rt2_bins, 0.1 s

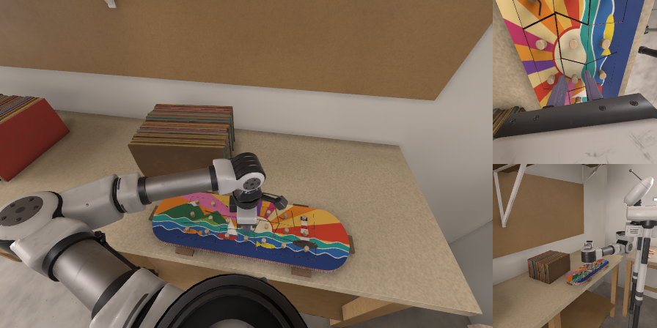R 532 -65 38, 0 0 -100, -98 18 0, 32. Base. Head -10 47. Camera 249 -14 594, 67 -12 -73, -17 -98 0

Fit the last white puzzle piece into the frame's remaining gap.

0 129 127 135 128 128 123 180 128 128 128 128 128
